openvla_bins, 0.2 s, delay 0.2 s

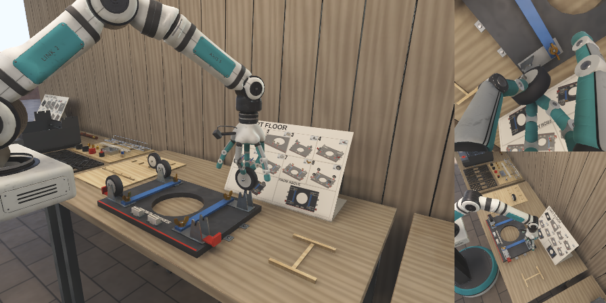R 63 54 909, -1 96 28, 60 -22 77, 18, tips 0 -19 146, 89 -29 145, 8 14 144, -7 14 145, -89 -29 145. Base. Camera 464, 1 -96 -28

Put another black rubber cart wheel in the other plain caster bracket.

127 141 132 127 128 129 33 128 128 128 128 128 128 128 128 128 128 128 128 128 128 128 128 128 128
